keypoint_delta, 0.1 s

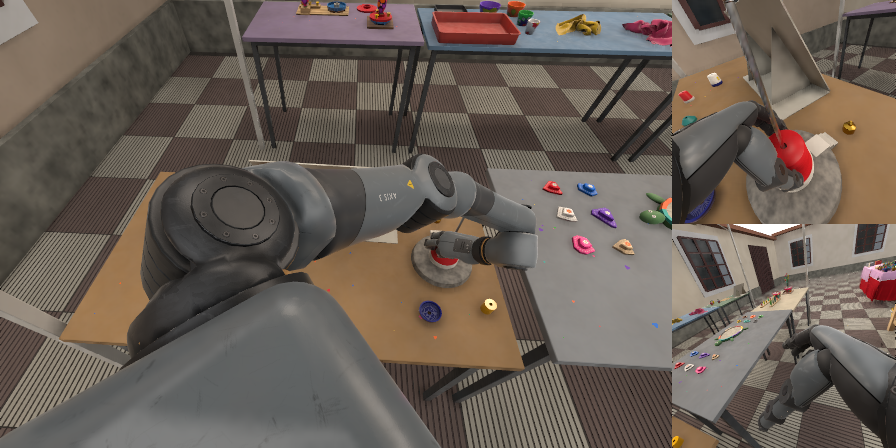R 503 405 -161, 7 67 74, 100 -6 -4, 96, tips 17 -13 122, 29 106 124, 6 107 125, -18 107 121. L 309 702 466, 14 91 39, 94 0 -33, 60, tips 17 -7 123, 27 -82 125, 6 -84 124, -14 -43 56. Base. Head 56 52. Camera 778, 0 79 62, 100 0 0

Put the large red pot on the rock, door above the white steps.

R500500500 L500491500505499498496499501t500501500i500498500m500498500r500500500 B500500500
